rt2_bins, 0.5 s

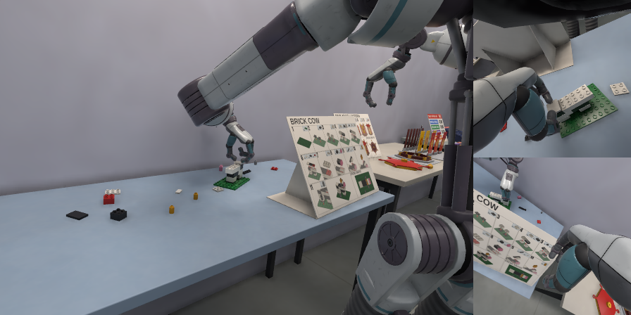R 594 -178 383, -17 -13 -98, 78 59 -22, 45, tips 21 26 153, 30 90 155, 5 91 154. L 643 363 80, 0 0 -100, 47 88 0, 9, tips 24 -36 133, 26 -76 135, 9 -54 93. Base. Camera -554 477 394, 97 -8 -24, -6 -99 9

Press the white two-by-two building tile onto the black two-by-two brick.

0 128 128 128 128 128 128 159 128 128 128 128 128 128 128 128 128 129 129 117 128 128 128 254 129 125 127 129 132 127 129 128 125 128 128 128
